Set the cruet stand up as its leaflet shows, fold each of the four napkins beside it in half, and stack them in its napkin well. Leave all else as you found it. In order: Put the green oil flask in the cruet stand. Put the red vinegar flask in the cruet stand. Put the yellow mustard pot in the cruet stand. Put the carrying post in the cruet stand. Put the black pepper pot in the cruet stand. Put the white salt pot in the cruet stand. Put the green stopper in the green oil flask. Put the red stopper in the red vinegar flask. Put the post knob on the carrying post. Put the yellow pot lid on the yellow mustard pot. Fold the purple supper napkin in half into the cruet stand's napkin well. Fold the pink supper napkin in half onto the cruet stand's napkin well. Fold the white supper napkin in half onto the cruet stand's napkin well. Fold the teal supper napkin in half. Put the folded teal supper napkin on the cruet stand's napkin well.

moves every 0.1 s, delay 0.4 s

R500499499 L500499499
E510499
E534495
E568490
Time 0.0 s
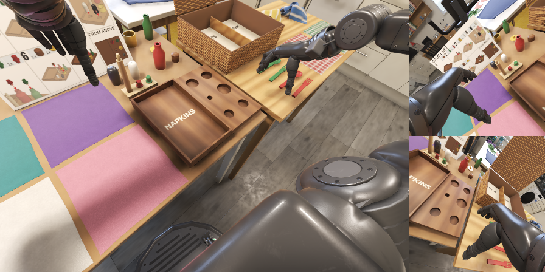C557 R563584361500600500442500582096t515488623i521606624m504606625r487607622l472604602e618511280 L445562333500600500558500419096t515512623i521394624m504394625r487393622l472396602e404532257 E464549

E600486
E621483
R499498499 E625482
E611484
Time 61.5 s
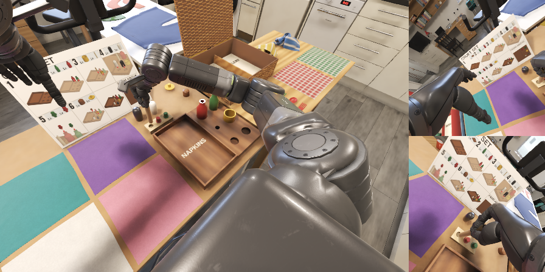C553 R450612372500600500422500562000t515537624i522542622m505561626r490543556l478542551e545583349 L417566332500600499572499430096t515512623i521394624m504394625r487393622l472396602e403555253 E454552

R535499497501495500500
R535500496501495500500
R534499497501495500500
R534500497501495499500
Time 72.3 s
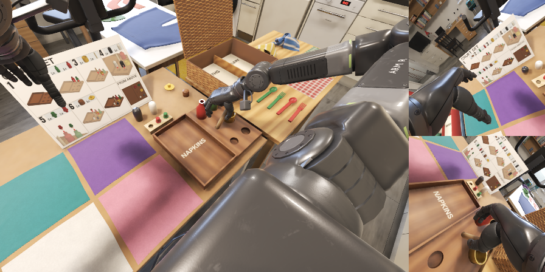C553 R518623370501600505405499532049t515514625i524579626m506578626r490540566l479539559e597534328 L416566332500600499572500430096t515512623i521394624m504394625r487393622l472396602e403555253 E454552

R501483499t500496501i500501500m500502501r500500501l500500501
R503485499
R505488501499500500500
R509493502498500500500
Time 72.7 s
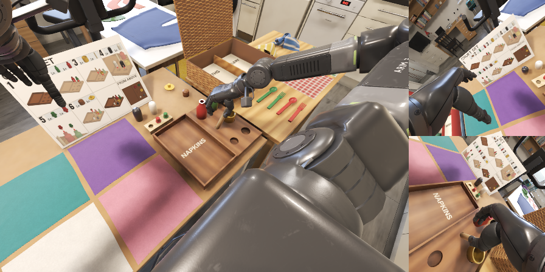C553 R518619369501600505405499532035t515523624i524573625m506573624r490540566l479539559e598532326 L416566332500600499572500430096t515512623i521394624m504394625r487393622l472396602e403555253 E454552

R513497503497500500500
R514498503497500501500
R512499503
R510500502499500500500
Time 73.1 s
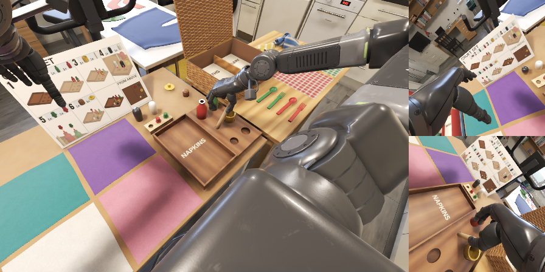C553 R520614370501600505405499532039t515520625i524574625m506574625r490540566l478539560e600529323 L416566332500600499572500430096t515512623i521394624m504394625r487393622l472396602e403555253 E454552

R507500501499500500500
R503499500499500500500
hold
hold
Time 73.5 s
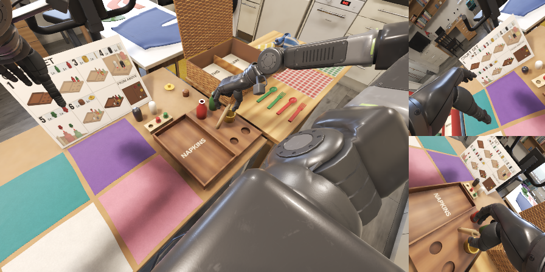C553 R525613371500600501405499532040t515519625i524574625m506574625r490540567l478539560e602529321 L416566332500600499572500430096t515512623i521394624m504394625r487393622l472396602e402555253 E454552

Rt500505500i500497500m500496500
Rt500510500i500492500m500491500
Rt500513500i500489500m500488500
Rt500512500i500488500m500488500
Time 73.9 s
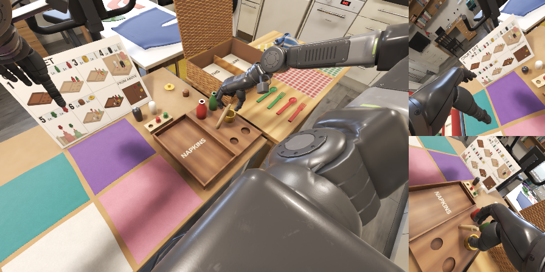C553 R527613372500600500405500532040t515519625i524574625m506574625r490540567l478539560e602530320 L416566332500600499572500430096t515512623i521394624m504394625r487393622l472396602e402555253 E454552

Rt500505499i500498500m500498499r500500499
Rt501518494i499492497m500491496r500500497l500500498
Rt500502500i500496500m500497500r500500499l501500500
Rt501510497i499494499m500494499r500500499l501500499
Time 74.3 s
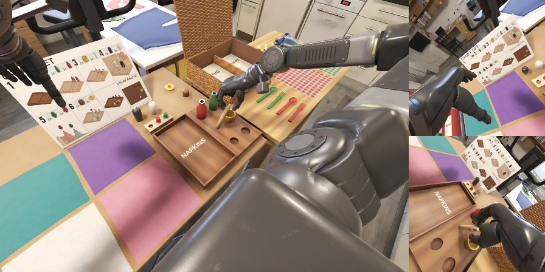C553 R527613372500600500405500532020t515529625i524565625m506565626r490540567l478539560e602530320 L416566332500600499572500430096t515512623i521394624m504394625r487393622l472396602e402555253 E454552

Rt502523490i498488496m499488495r500500498l501500498
R500499499t505535481i497484493m499484491r500500497
Rt503529485i498487494m499485492r500500497l501500497
Rt503527487i498488495r500500497
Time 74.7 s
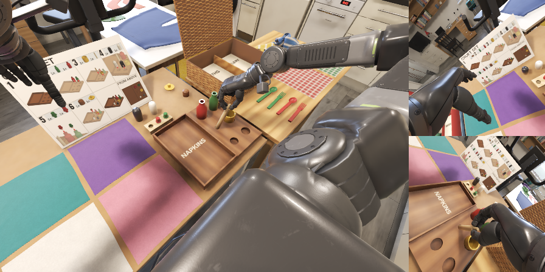C553 R527613372500600500405500532008t515536624i524559625m506559625r490540565l479539559e602530320 L416566332500600499572500430096t515512623i521394624m504394625r487393622l472396602e402555253 E454552

Rt502525489i498489496m500485493r500500497l500500498
Rt503522490i498492497m500486493l500500498
Rt502520491i498493498m500487494r500501497l500500498
Rt502517494i499494499m500489495l500501498
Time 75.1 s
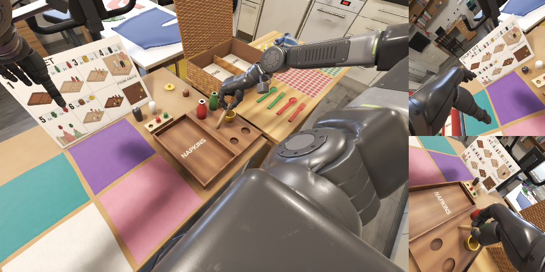C553 R527613372499600500405499532005t516538623i523557624m505560625r490540562l479539556e602530320 L416566332500600499572500430096t515512623i521394624m504394625r487393622l472396602e403555253 E454552

R499499499t502515494i499495499r500501498l500501498
R498499499t502514495r500501498l500501498
R496500499t501513495i499497499m500491496
R495500499t501511496i499498499m500492496l500501499
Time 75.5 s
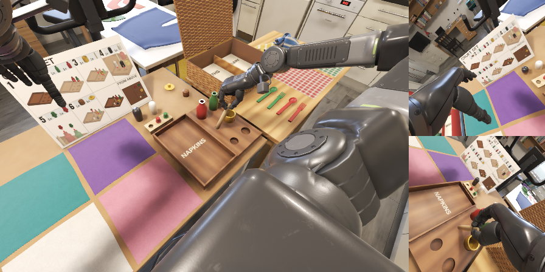C553 R527613372499600500405499532005t515538623i523557624m505560625r490540559l479539554e602530320 L416566332500600499572500430096t515512623i521394624m504394625r487393622l472396602e403555253 E454552

R495500499r499501499
R494500499
R494500498t501513495i499497499m500491496r499501499
R494500498t501516494i499495499m500490495
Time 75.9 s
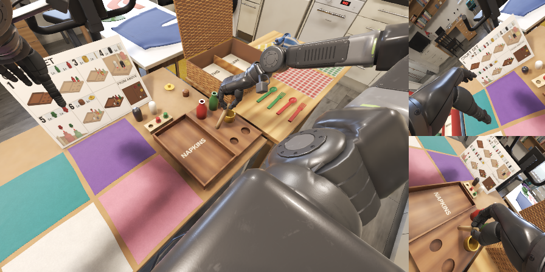C553 R526613372499600500405499532006t515537624i524557625m506560625r490542557l478541552e602530321 L416566332500600499572500430096t515512623i521394624m504394625r487393622l472396602e403555253 E454552

R493500498t501517494m500489495
R493500499t501517493r500501500
R494500499i499495498
R494501499t501515494i499496498m499490495
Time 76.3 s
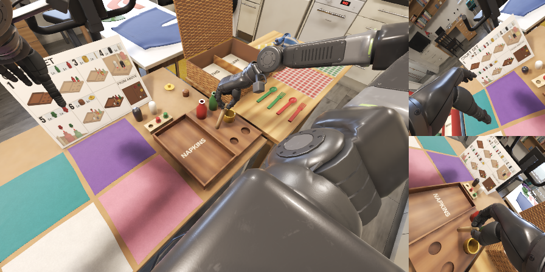C553 R524613372500600500405500532005t516538623i523557624m506559625r490542556l478541551e601530322 L416566332500600499572500430096t515512623i521394624m504394625r487393622l472396602e403555253 E454552

R494501498t501513495
R495501498t501512496i499497499
R496501498t501513495m500489494
Rt501514494i499497499m500489494
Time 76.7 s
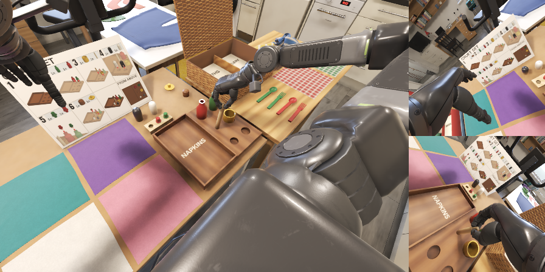C553 R522613372500600500405500532004t516539623i524557625m507560625r490543556l478541551e601531323 L416566332500600499572500430096t515512623i521394624m504394625r487393622l472396602e403555253 E454552

hold
R499501499t501515494i499494498m500491496
Rt501516494m500490496
Rt501518493i499493498
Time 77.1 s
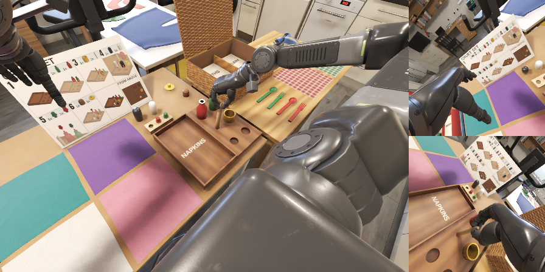C553 R520612372500600500405499532004t516539623i523556624m506559625r490543556l478541551e600532324 L416566333500600499572500430096t515512623i521394624m504394625r487393622l472396602e403555253 E454552

hold
R500502498t501516494
R501503498t501514495i498494498m499491496
R501504498t500512495i499495498
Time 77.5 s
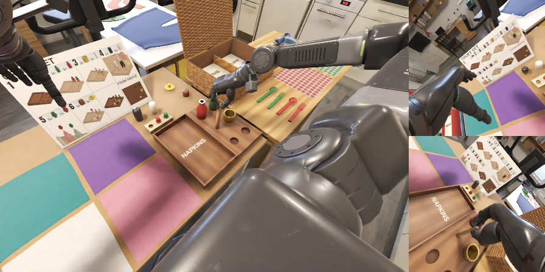C553 R519612372499600500405499532003t516539623i524556624m507559625r490543556l478541551e600532324 L416566333500600499572500430096t515512623i521394624m504394625r487393622l472396602e403555253 E454552

Rt500511496i499496499m499492497
R500505499t500509497i499497499m500493498
R500506499
Ri499498499m500494497
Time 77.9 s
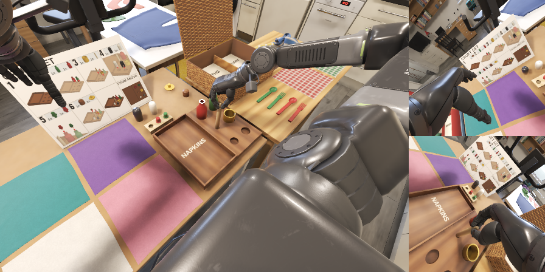C553 R519612372499600500405499532003t516539623i523556624m506559625r490543556l478541551e600532325 L416566333500600500572500430096t515512623i521394624m504394625r487393622l472396602e403555253 E454552

R501507498t500509497
R501508498t500508498i500499500m500495498
Rt500509497i499498500m500494498
R501509499t501511496i499496499m500493497
R502510499
R502511498t500510496i499497499
R502511498
